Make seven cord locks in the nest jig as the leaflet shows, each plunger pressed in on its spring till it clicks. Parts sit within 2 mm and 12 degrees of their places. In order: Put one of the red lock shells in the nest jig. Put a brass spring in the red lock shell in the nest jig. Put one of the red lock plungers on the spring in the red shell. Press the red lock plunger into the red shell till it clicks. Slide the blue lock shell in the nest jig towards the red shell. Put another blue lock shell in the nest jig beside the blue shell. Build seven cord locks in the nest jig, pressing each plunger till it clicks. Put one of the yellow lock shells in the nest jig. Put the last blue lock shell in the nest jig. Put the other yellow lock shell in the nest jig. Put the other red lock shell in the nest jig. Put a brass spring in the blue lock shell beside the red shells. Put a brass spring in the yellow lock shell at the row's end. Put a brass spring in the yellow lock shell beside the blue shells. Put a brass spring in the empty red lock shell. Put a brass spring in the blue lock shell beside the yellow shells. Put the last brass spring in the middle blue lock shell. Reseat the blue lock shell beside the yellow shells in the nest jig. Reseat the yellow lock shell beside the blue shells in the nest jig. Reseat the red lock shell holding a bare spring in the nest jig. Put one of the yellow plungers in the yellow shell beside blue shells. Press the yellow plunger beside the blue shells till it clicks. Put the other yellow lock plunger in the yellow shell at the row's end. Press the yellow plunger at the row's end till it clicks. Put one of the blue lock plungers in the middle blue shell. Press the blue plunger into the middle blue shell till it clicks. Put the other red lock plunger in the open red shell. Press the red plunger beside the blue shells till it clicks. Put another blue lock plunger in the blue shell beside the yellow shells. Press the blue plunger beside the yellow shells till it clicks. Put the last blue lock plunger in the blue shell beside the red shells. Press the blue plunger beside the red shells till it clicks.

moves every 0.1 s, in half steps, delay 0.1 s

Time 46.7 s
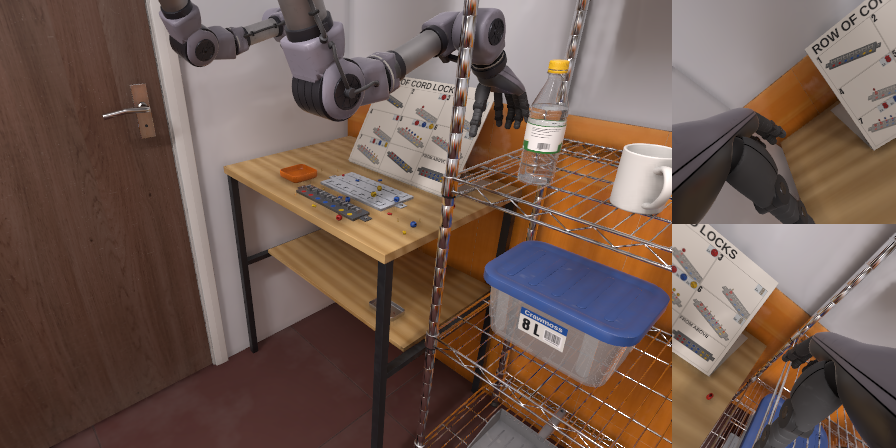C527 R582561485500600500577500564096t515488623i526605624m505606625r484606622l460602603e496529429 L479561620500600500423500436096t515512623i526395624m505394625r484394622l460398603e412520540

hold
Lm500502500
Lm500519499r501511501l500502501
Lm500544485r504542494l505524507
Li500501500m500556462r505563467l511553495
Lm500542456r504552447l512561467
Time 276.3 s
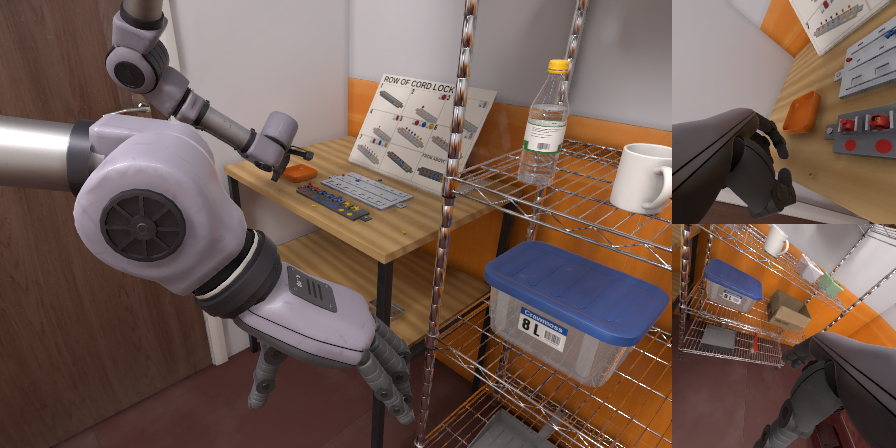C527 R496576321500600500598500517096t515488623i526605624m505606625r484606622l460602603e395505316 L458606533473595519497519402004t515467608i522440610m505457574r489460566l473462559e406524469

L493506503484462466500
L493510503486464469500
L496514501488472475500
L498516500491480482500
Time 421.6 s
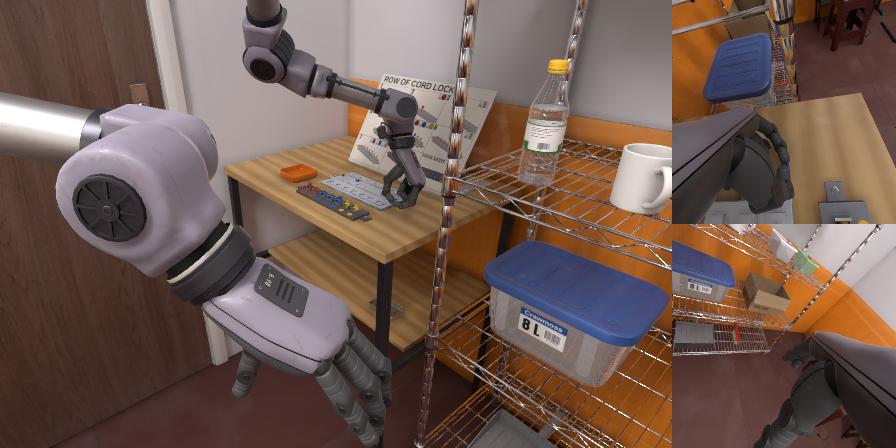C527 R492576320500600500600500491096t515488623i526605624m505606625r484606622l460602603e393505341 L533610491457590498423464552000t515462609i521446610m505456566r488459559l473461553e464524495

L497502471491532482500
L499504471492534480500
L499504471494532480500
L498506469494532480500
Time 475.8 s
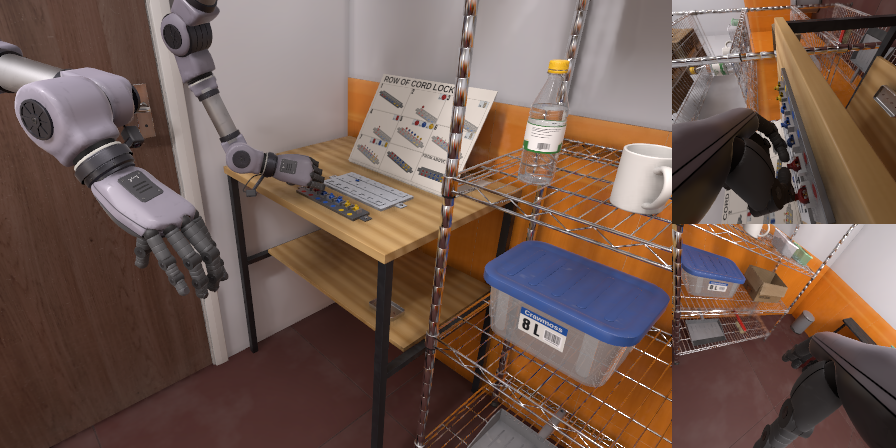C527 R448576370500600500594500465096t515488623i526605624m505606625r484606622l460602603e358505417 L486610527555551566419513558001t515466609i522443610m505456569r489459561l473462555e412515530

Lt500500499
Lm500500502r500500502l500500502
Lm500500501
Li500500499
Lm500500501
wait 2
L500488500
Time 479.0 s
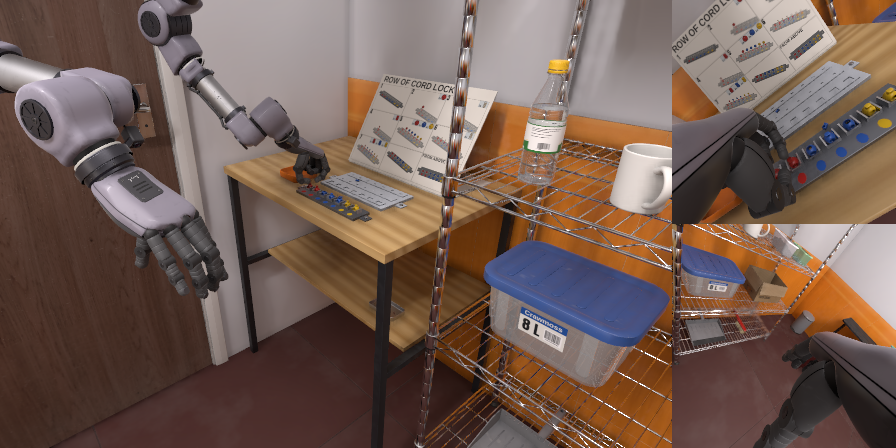C527 R448576370500600500594500465096t515488623i526605624m505606625r484606622l460602603e358505417 L482608526500600500423500436003t515467608i522441609m505456574r489460566l473462559e402509525

L500516502
L500508500
L500506500
L500508500
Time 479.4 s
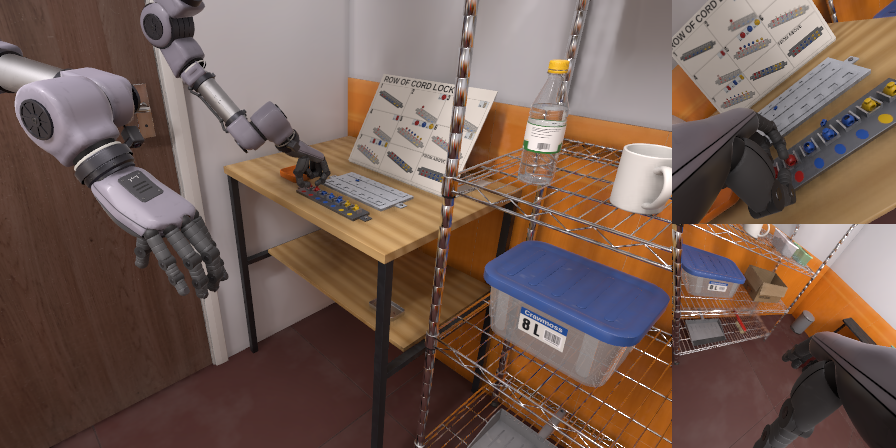C527 R448576370500600500594500465096t515488623i526605624m505606625r484606622l460602603e358505417 L482611526500600500423500436003t515467608i522441609m505456574r489460566l473462559e404510525

L500510502
L500512502i500499501
L498516502i500498502
L496518499
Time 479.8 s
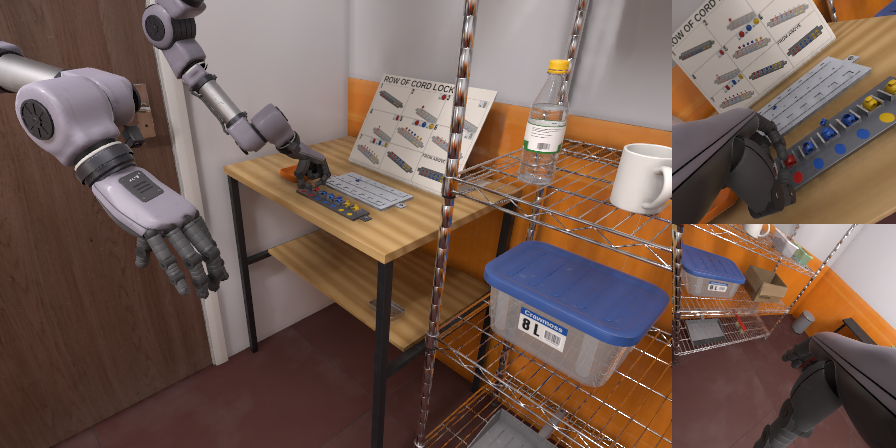C527 R448576370500600500594500465096t515488623i526605624m505606625r484606622l460602603e358505417 L483612526501600500423501437002t515467608i522443606m505456574r489460566l473462559e404511525

L494520499i500496505
L492520499i500495506
L492518499499498504500i500494508
Li500492509
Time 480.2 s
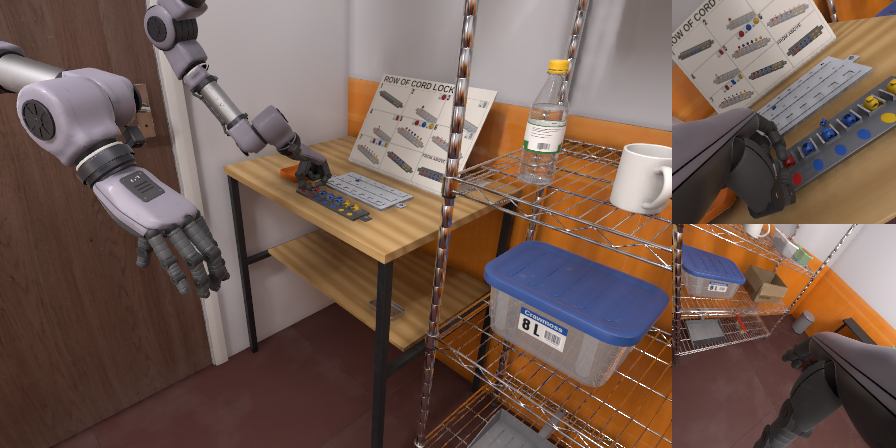C527 R448576371500600500594500465096t515488623i526605624m505606625r484606622l460602603e358505417 L483613527501600500423501437001t515467608i522445604m505456574r489460566l473462559e405511525

L490518498i500491510
Li501490510
L489514496i501489511
L487508493i501487511
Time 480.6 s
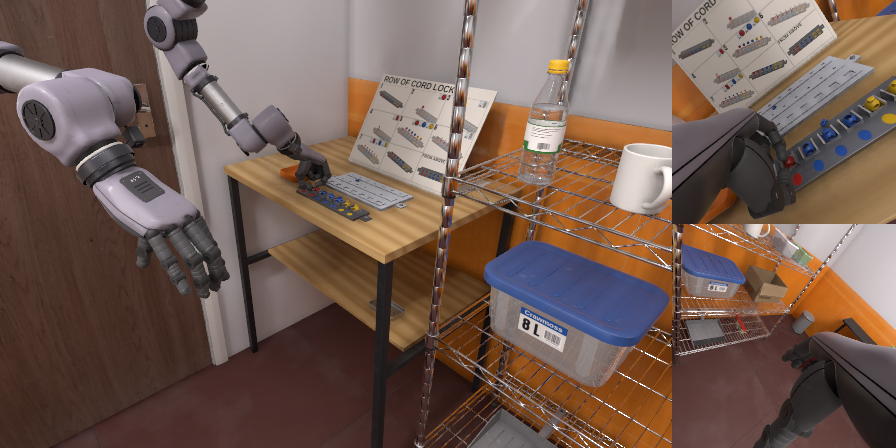C527 R448576371500600500594500465096t515488623i526605624m505606625r484606622l460602603e358505417 L483613527501600500423501436001t515467608i522444606m505456574r489460566l473462559e405511525

L487506493i501487511
L489504494500500502500i501488509
L493504497i501489507
L494504497
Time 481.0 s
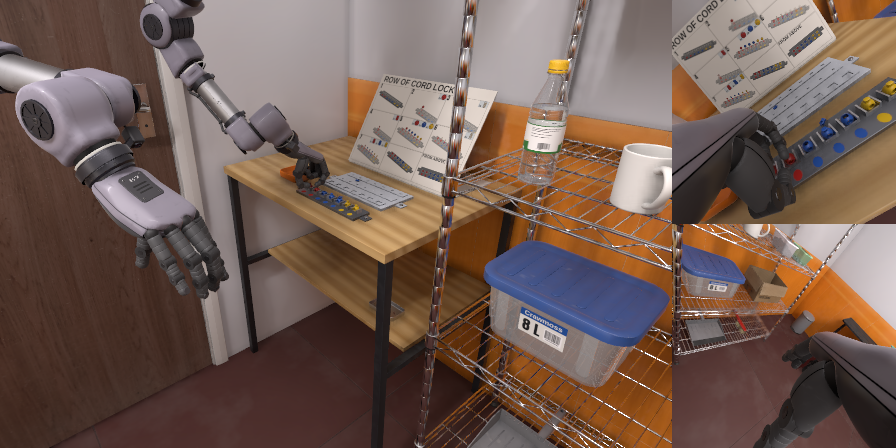C527 R448576370500600500594500465096t515488623i526605624m505606625r484606622l460602603e358505417 L482611526501600500423501436004t515467608i522439612m505456574r489460566l473462559e403510524

L496504497
L498502498i500493503
L500502500
L500500500i500496501
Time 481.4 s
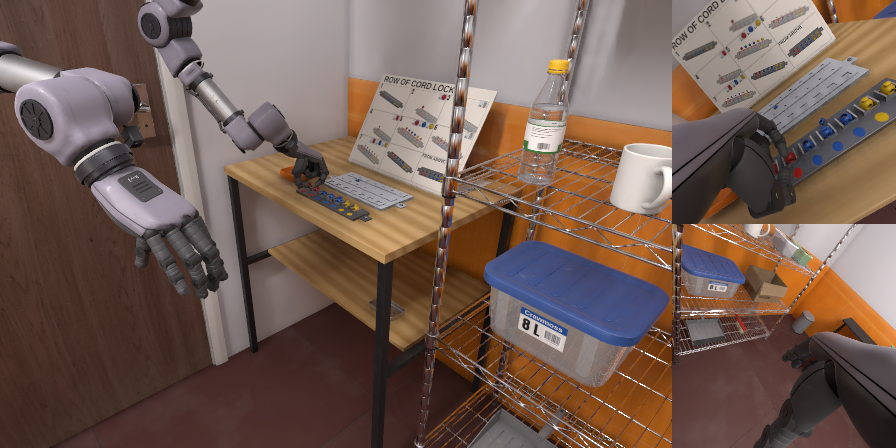C527 R448576370500600500594500465096t515488623i526605624m505606625r484606622l460602603e358505417 L481611525500600500423500436005t515467608i522436613m505456574r489460566l473462559e403510524

L500494500i500498501
L500488500i500499500
L500486500i500503498
L500488500i499506496
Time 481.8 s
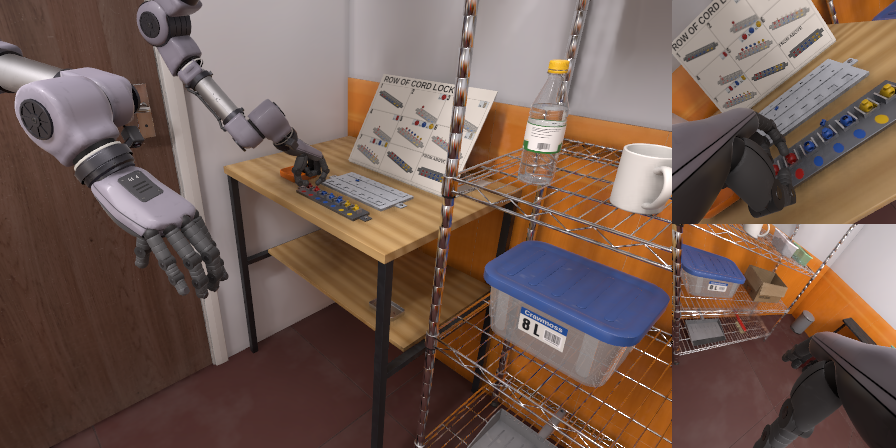C527 R448575370500600500594500465096t515488623i526605624m505606625r484606622l460602603e358505417 L481609525500600500423500436006t515467608i522434614m505456574r489460566l473462559e402509524

L500494500
hold
Li500502499
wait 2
L500496500
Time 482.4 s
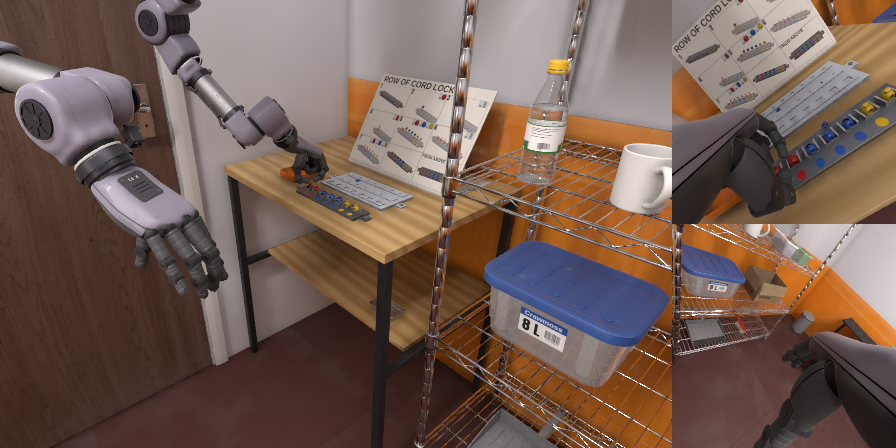C527 R448575370500600500594500465096t515488623i526605624m505606625r484606622l460602603e358505417 L481608525500600500423500436003t515467608i522441610m505456574r489460566l473462559e401508524

L500490500
L500484500
L500484500
L500488500
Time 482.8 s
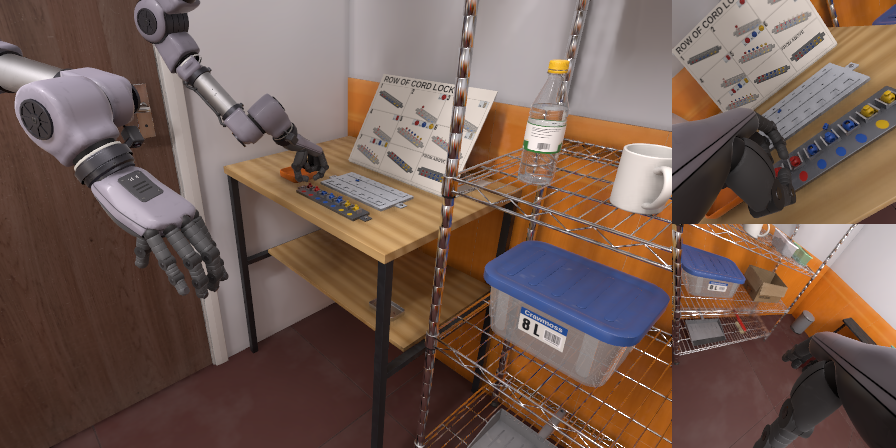C527 R448575370500600500594500465096t515488623i526605624m505606625r484606622l460602603e358505417 L481606525500600500423500436003t515467608i522441610m505456574r489460566l473462559e401507524

hold
hold
hold
B501497505
B503488518
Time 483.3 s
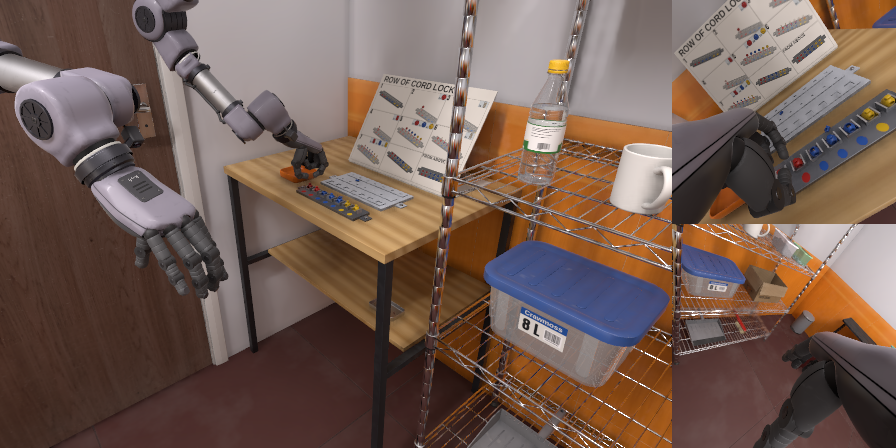C527 R448575370500600500594500465096t515488623i526605624m505606625r484606622l460602603e358505417 L481604525500600500423500436003t515467608i522441610m505456574r489460566l473462559e400506524

B506476536
B509465553
B510459563
B510459563
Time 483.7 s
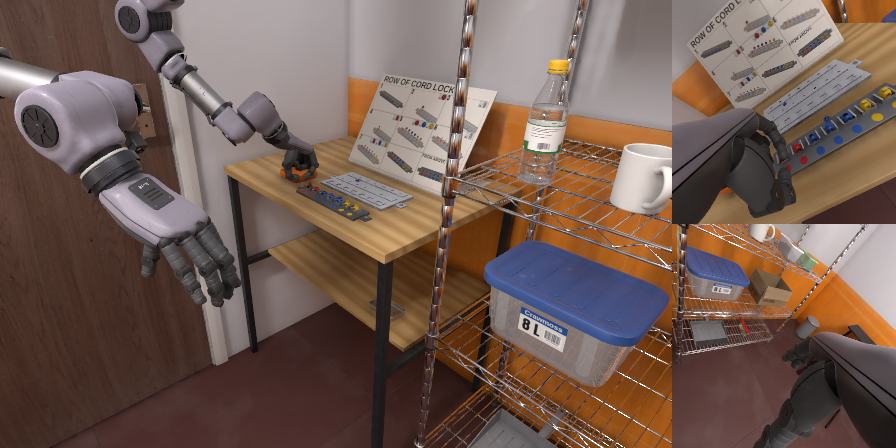C527 R454576363500600500596500473096t515488623i526605624m505606625r484606622l460602603e360505402 L473604521500600500429500429003t515467608i522441610m505456574r489460566l473462559e392506512

B510463558
B508472543
B504484525
hold
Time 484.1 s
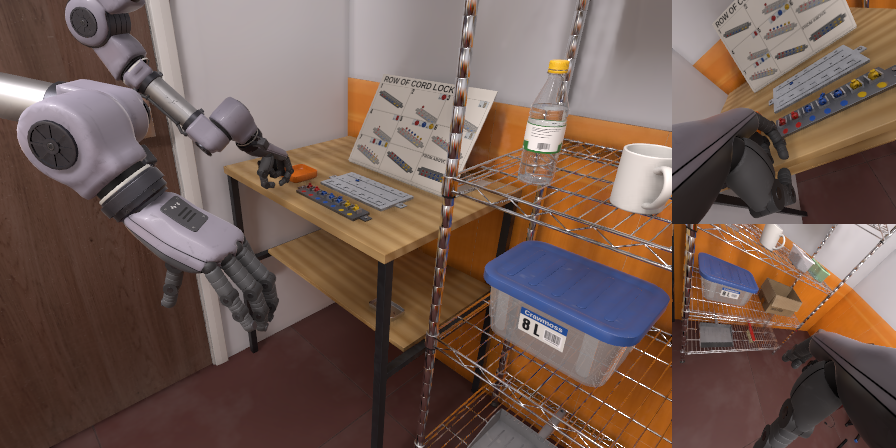C527 R466575351500600500599500490096t515488623i526605624m505606625r484606622l460602603e368505374 L459605510500600500442500419003t515467608i522441610m505456574r489460566l473462559e381506489

hold
hold
hold
hold
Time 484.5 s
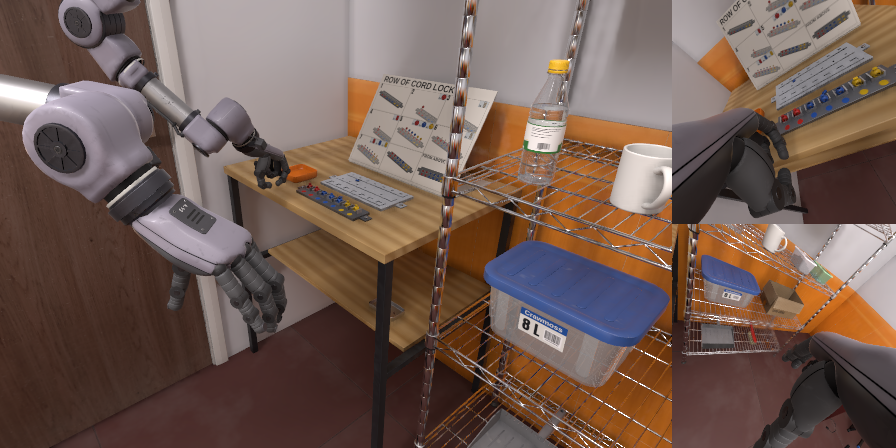C527 R467576351500600500600500491096t515488623i526605624m505606625r484606622l460602603e368505372 L458604510500600500443500418003t515467608i522441610m505456574r489460566l473462559e380506487

hold
L516492511500510500500t500502500i500498500
L534484523500520500500
L555482541500532500500
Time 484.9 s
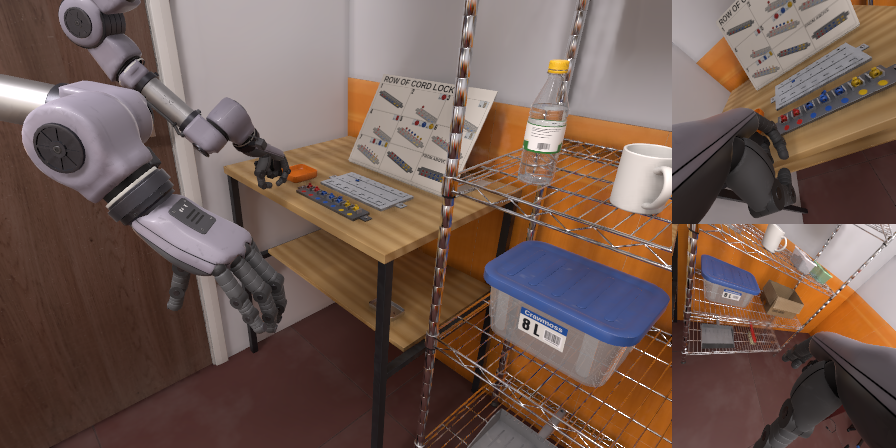C527 R467575351500600500600500491096t515488623i526605624m505606625r484606622l460602603e368505372 L460603511500600500439500420004t515467608i522440610m505456574r489460566l473462559e381506491

L570488550500540500500
L581492556500548500500
L587494559500550500500
L588498561500552500500
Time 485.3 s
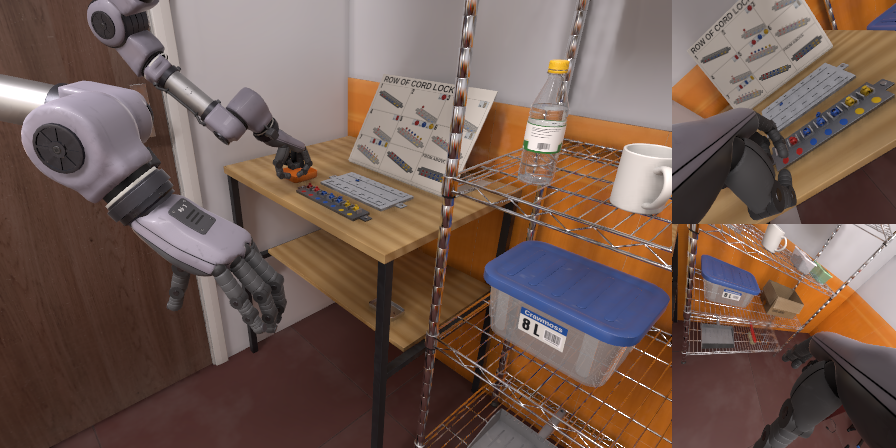C527 R467575351500600500600500491096t515488623i526605624m505606625r484606622l460602603e368505372 L473601519500600500421500438006t515468608i522439610m505456574r489460566l473462559e387507507

L586500561500550500500
L583502558500548498500
L577504555502546498500
L568508547502540498500
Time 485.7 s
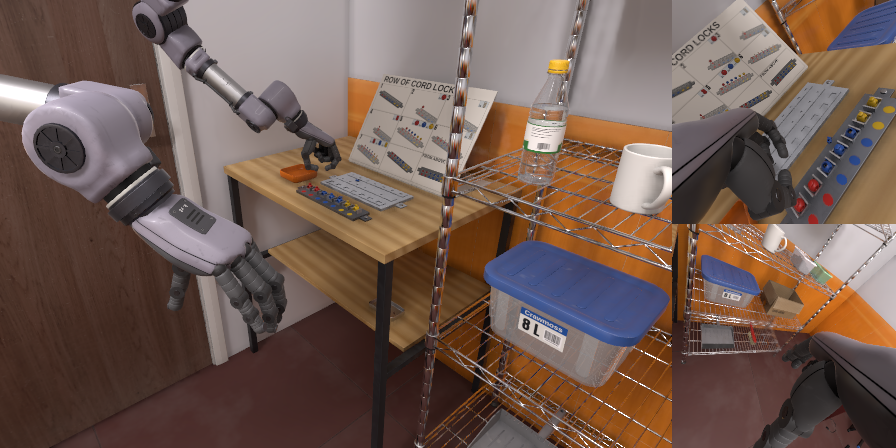C527 R467576351500600500600500491096t515488623i526605624m505606625r484606622l460602603e368505372 L491601532500600499405500470006t515468608i522439610m505456574r489460566l473462559e401506527

L560508540500534500500
L547508533500528500500
L543508531502526500500
L539512530502524500500
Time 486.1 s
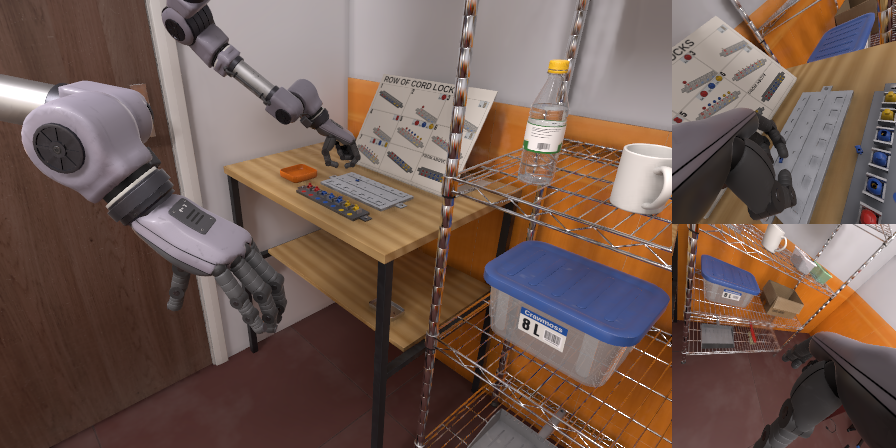C527 R467575351500600500600500491096t515488623i526605624m505606625r484606622l460602603e368505372 L504603541500600499400500496006t515468608i522439610m505456574r489460566l473462559e414507535

L538514525500522500500
L532514524500520502500
L529516520500518502500
L522518514500514500500
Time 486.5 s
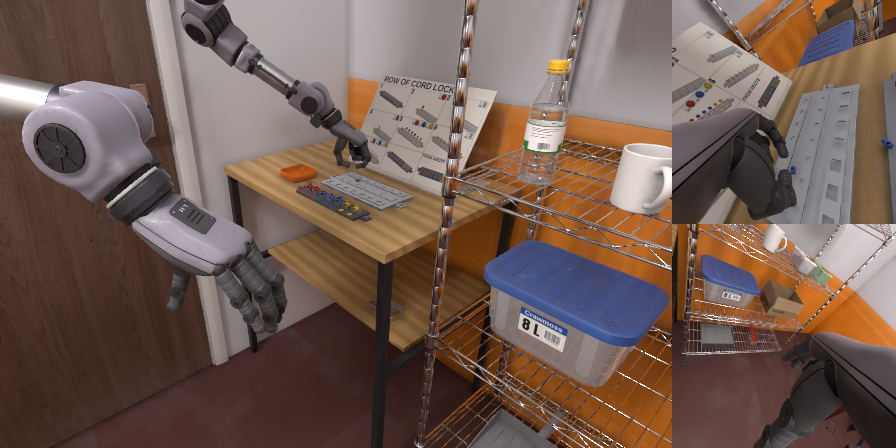C527 R467576351500600500600500491096t515488623i526605624m505606625r484606622l460602603e368505372 L511606546500600500401500512006t515468608i522439610m505456574r489460566l473462559e424509538

L513516508500508500500
L503512505
L502508502
hold
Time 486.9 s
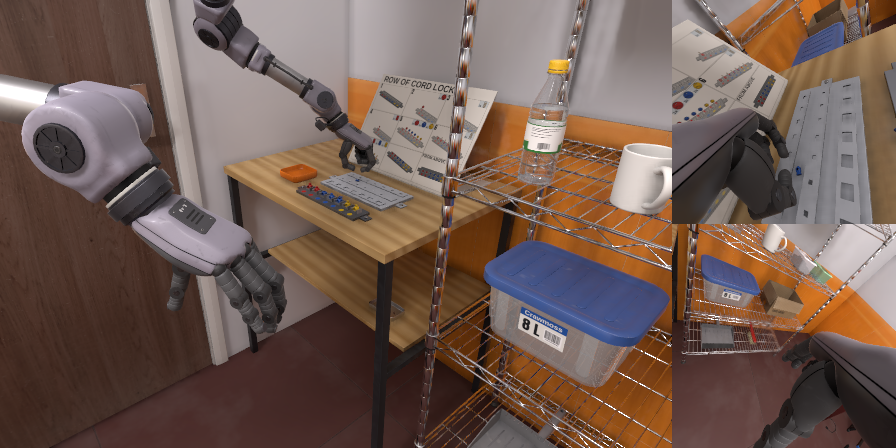C527 R467576351500600500600500491096t515488623i526605624m505606625r484606622l460602603e368505372 L514609549500600500402500519006t515468608i522439610m505456574r489460566l473462559e429511538

hold
hold
L499508496500508500500
L500516492502514500500
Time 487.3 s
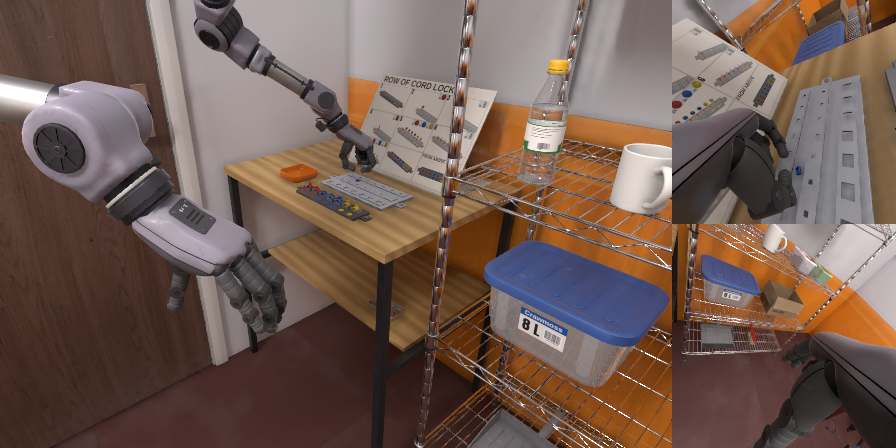C527 R467576351500600500600500491096t515488623i526605624m505606625r484606622l460602603e368505372 L515610548500600500402500520006t515468608i522439610m505456574r489460566l473462559e430511538

L499520494502516500500
L501520496500516500500
L500516500
L502512498
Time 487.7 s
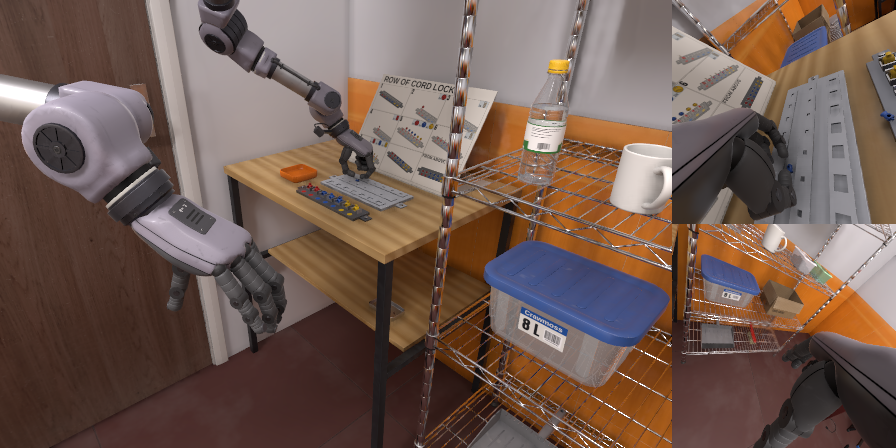C527 R467576351500600500600500491096t515488623i526605624m505606625r484606622l460602603e368505372 L515613547500600500405500530006t515468608i522439610m505456574r489460566l473462559e432513537

L498510498
L500506500
hold
hold
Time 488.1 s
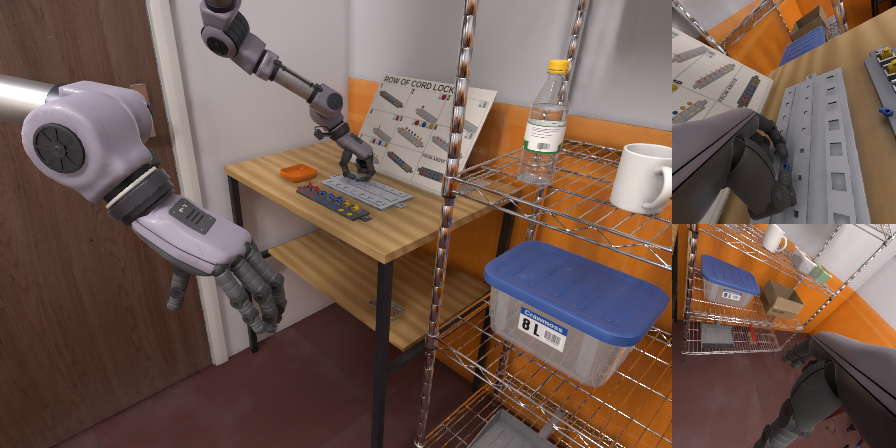C527 R467576351500600500600500491096t515488623i526605624m505606625r484606622l460602603e368505372 L515615547500600500405500530006t515468608i522439610m505456574r489460566l473462559e434515536

hold
Lt501496500i500504500
Lt500494500i499505500
Li499505500
Li500505499
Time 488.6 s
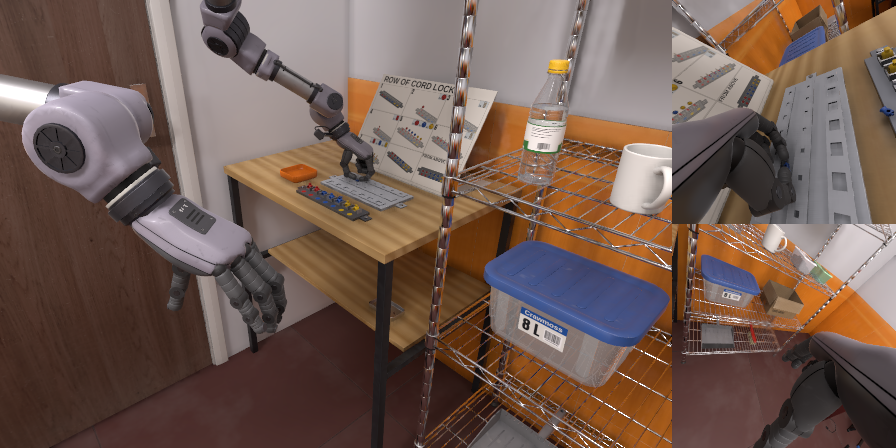C527 R467576351500600500600500491096t515488623i526605624m505606625r484606622l460602603e368505372 L515615547500600500405500530000t515464608i522443610m505456574r489460566l473462559e434515536

Lt500498500i499505499
Lt501501500i500502499
Lt501498498i500503498m500500497r500500498l500500498
Li500502498r500500497
Lt501495498i500503499m500500497l500500497
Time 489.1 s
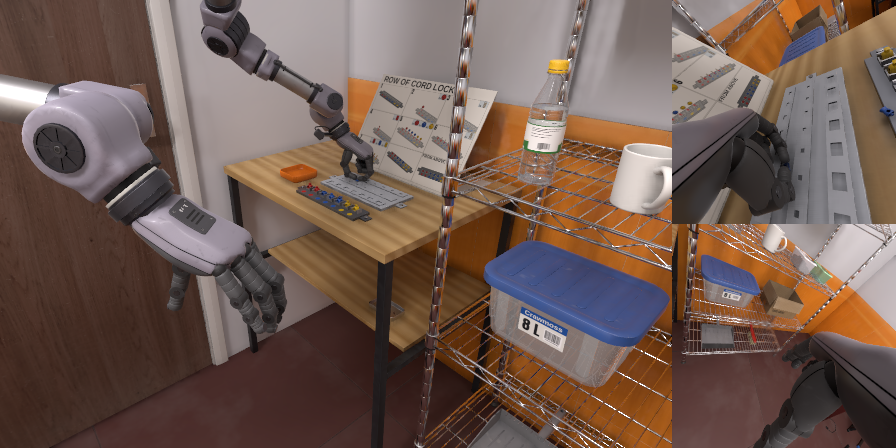C527 R467576351500600500600500491096t515488623i526605624m505606625r484606622l460602603e368505372 L515615547500600500405500530000t515465609i522445610m505456574r489460565l473462559e434515536

Lm500500497r500500497
Lm500500497r500500497l500500498
Lt501497499i500504498m500500497l500499498
hold
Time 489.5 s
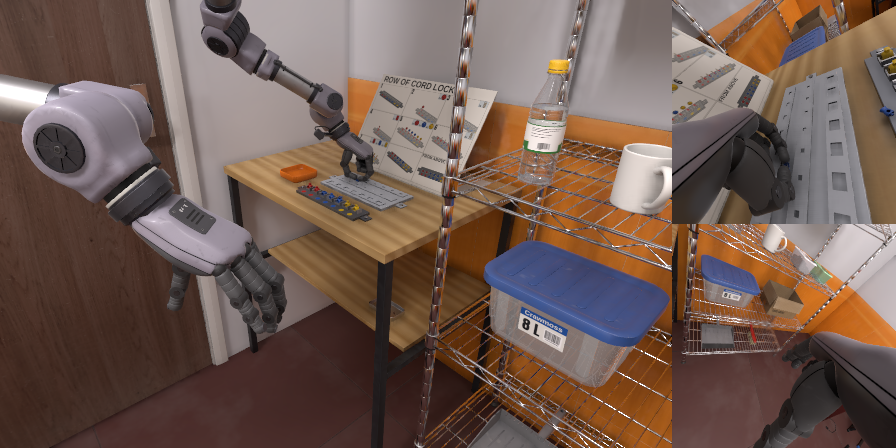C527 R467576351500600500600500491096t515488623i526605624m505606625r484606622l460602603e368505372 L515615547500600500405500530000t515464608i522445610m505456569r489460561l473462555e434515536

L500494500t501496498m500500498r500499499
L500482498500502500500
L504474489
L513474474502504502500
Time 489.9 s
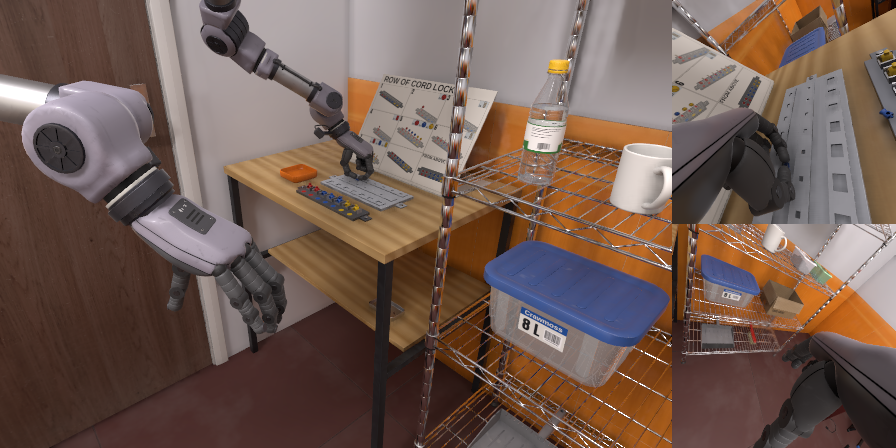C527 R467576351500600500600500491096t515488623i526605624m505606625r484606622l460602603e368505372 L515613547500600500405500531000t515464609i522445610m505456567r488459560l473461554e432513537

L524478448503508505500
L535482421505514507500
L542486404504516509500
L545490401504516509500
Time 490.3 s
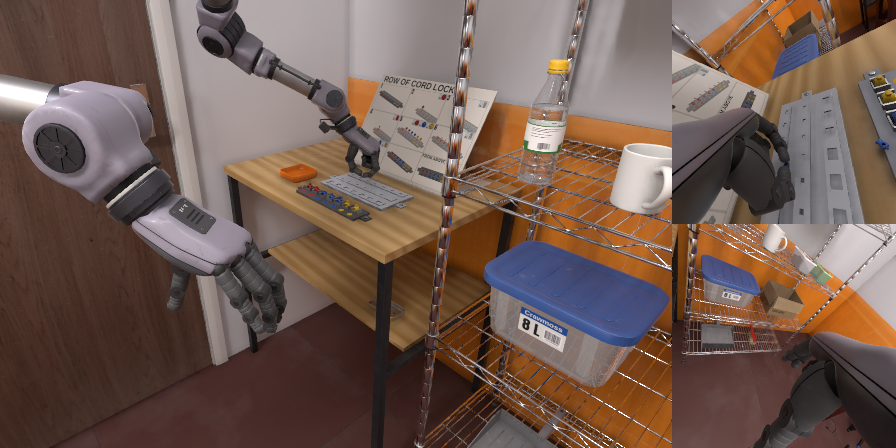C527 R467576351500600500600500491096t515488623i526605624m505606625r484606622l460602603e368505372 L520608535496600503407495538000t515464609i522445610m505456567r488459559l473461554e432519531

L548494397504516509500
L546498399506516509500
L546502395506518509500
L546504395504518509500
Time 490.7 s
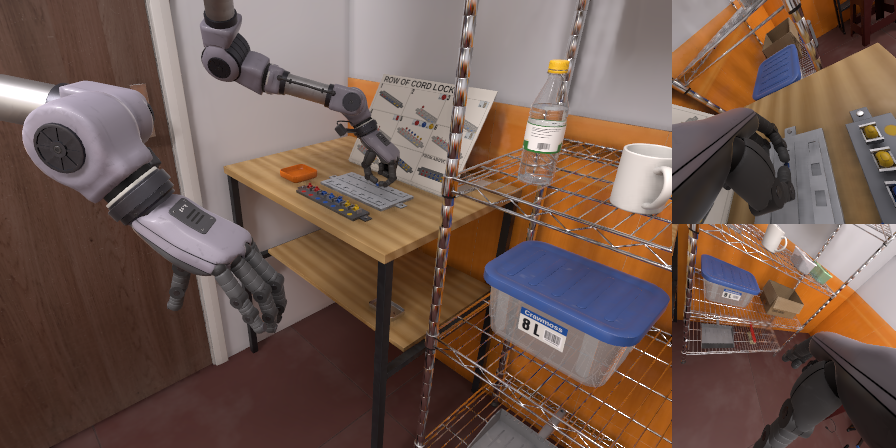C527 R467576351500600500600500491096t515488623i526605624m505606625r484606622l460602603e368505373 L528607516491599507412489546000t515464609i522445610m505456567r488459559l473461554e437528518

L546508397504516509500
L546512397506516509500
L542518406506516509500
L535522421504514509500
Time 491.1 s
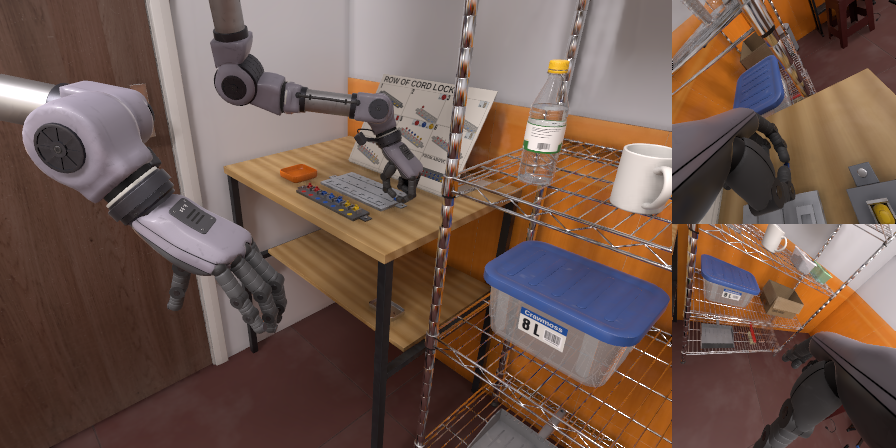C527 R467576351500600500600500491096t515488623i526605624m505606625r484606622l460602603e368505373 L538610492485598513420480557000t515464609i522445610m505456567r488459559l473461554e452538492

L525524444503510507500
L515524466
L507522485
L503518494
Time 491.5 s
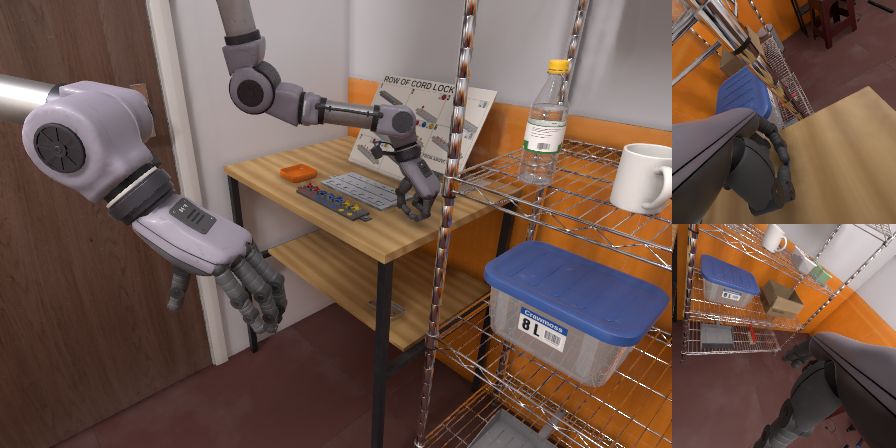C527 R467575351500600500600500491096t515488623i526605624m505606625r484606622l460602603e368505373 L543614482482597516425476561000t515464609i522445610m505456567r488459559l473461554e458538484

L500512500
L500508500
L500506500t500498499i500502499
Lt501500500i500501500
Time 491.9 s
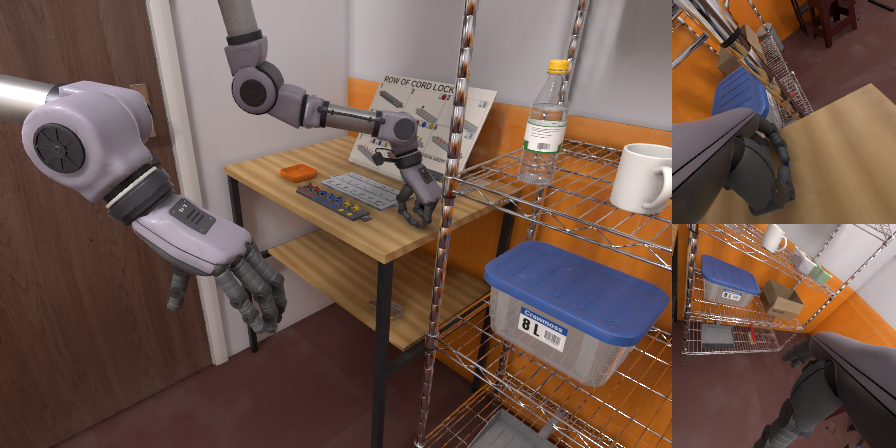C527 R467576351500600500600500491096t515488623i526605624m505606625r484606622l460602603e368505372 L543617482482597516425476561000t515464609i522445610m505456567r488459559l473461554e460538483

Lt500501500i500499500
hold
Lt500502500i500498500
Lt500504500i501495500m500500503r500501503l500501502
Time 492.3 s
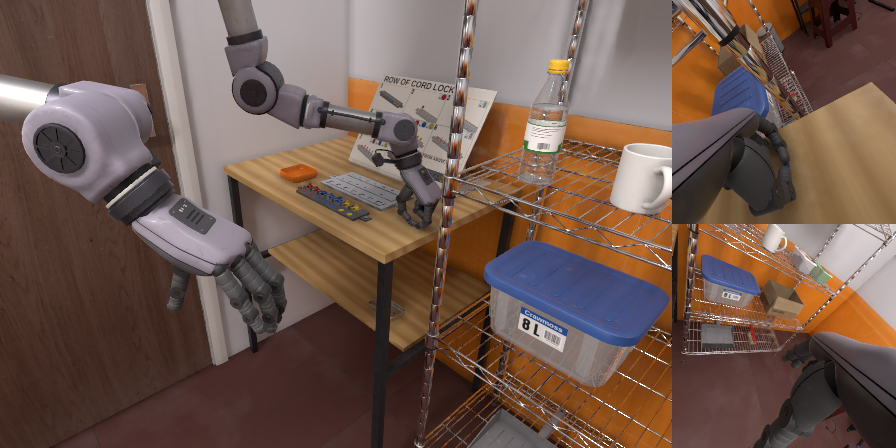C527 R467576351500600500600500491096t515488623i526605624m505606625r484606622l460602603e368505372 L543617481482597516425476561000t516465609i522445610m505456567r488459559l473461554e460538482

Li501495500m500500505r500501504l500501504
Lt500502500m500500506r500501505
Ll500500503
Lm500500503r500500502
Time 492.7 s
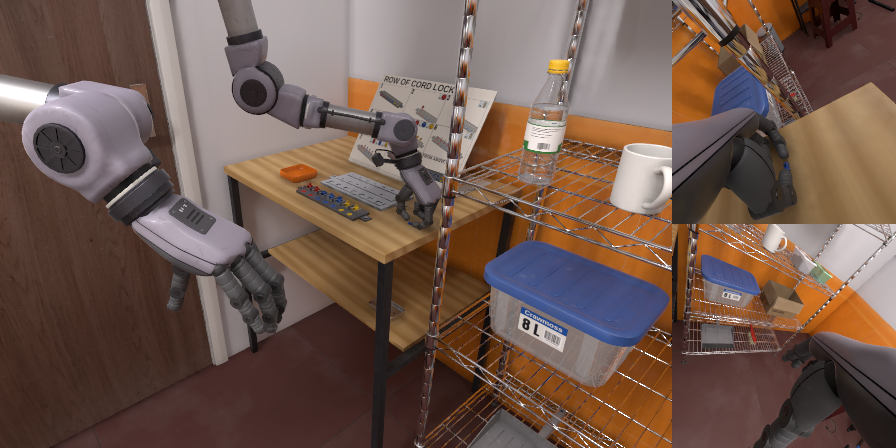C527 R467576351500600500600500491096t515488623i526605624m505606625r484606622l460602603e368505372 L543617481482597516425476561005t516468609i522440610m505456571r489460563l473462558e460538482

Lr500500501
Lr500500501
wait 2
L500488500
L500474502498496500500
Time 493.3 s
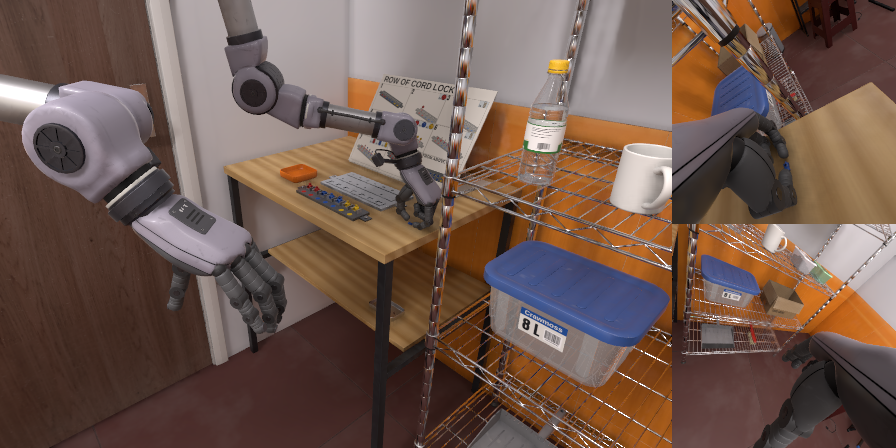C527 R467576351500600500600500491096t515488623i526605624m505606625r484606622l460602603e368505372 L543617482482597516425476561005t516468609i522439610m505456574r489460566l473462559e460538482

L497468504494482499500
L497468506489468496500
L495474507485454495500
L494480509481446492500
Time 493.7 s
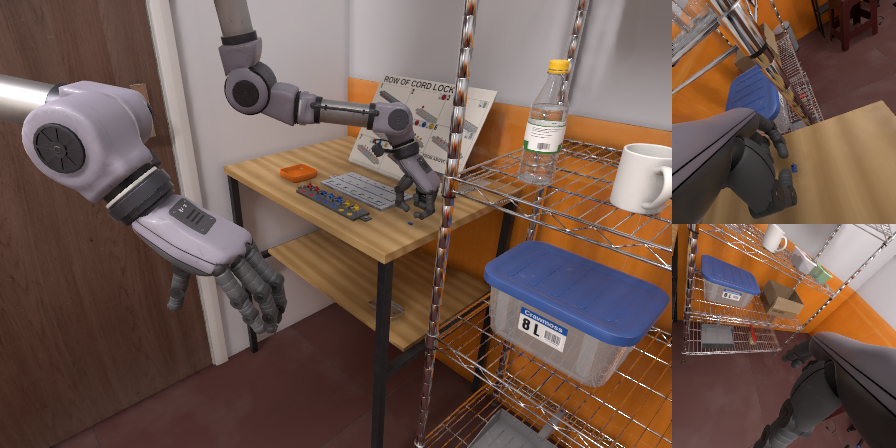C527 R467576351500600500600500491096t515488623i526605624m505606625r484606622l460602603e368505372 L543610482482598508415481550005t516468609i522439610m505456574r489460566l473462559e456538484

L495488507479442492500
L495490507479442492500
L495494507479444492500
L492496509479442492500
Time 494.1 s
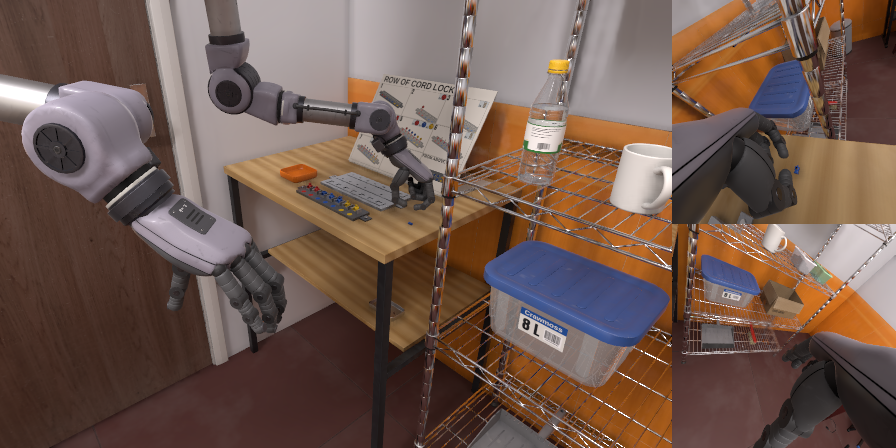C527 R467576351500600500600500491096t515488623i526605624m505606625r484606622l460602603e368505372 L542608483489598487401490513005t516468609i522439610m505456574r489460566l473462559e447538487

L491500506481442492500
L493502505481442492500
L493504505479442492500
L493506507479442492500
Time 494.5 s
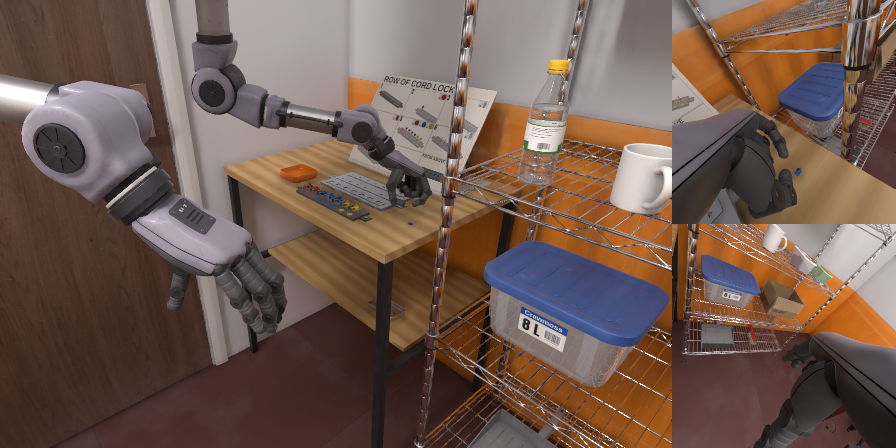C527 R467575351500600500600500491096t515488623i526605624m505606625r484606622l460602603e368505372 L541607484503596471404494473005t516468609i522439610m505456574r489460566l473462559e439538485

L491508506481444492500
L491510502481444492500
L494514501483450493500
L494516501485458493500
